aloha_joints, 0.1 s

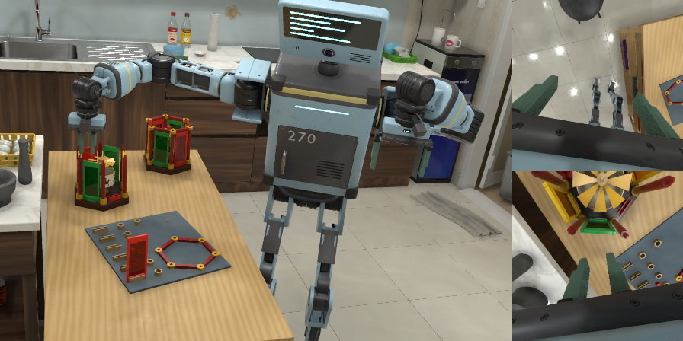R joints 93 106 -82 81 -85 84 -38, 246 -737 228, 0 0 -100, -22 98 0, 26. L joints 125 29 -76 71 -83 115 -134, 549 212 460, 0 0 -100, 0 -100 0, 110. Torso joints 465. Base. Camera 1977 6 1025, -91 -9 -41, -15 98 11
[2.182, 0.508, -1.324, 1.245, -1.450, 2.008, -2.346, 1.00, 1.630, 1.855, -1.426, 1.417, -1.480, 1.464, -0.661, 0.24, 0.465, 0.000, 0.000, 0.000]

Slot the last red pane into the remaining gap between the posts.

[2.180, 0.508, -1.325, 1.244, -1.450, 2.007, -2.347, 1.00, 1.612, 1.788, -1.374, 1.481, -1.500, 1.489, -0.405, 0.24, 0.465, 0.000, 0.000, 0.000]
